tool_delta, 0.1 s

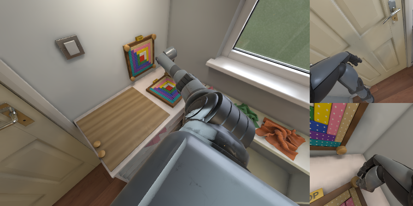R 96 569 819, 1 100 -1, 10 1 99, 8, tips 17 35 123, 25 59 124, 6 59 124, -13 40 67. L -643 403 -155, 0 100 0, 77 0 -64, 96, tips 17 13 122, 29 -106 123, 6 -107 125, -18 -107 121. Base. Head -50 51. Camera 639, 0 78 63, 100 0 0

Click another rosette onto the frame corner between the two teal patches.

R514475499500500496501t500500500i500499500m500500500r500500499 L500500500 B500500500 E501500
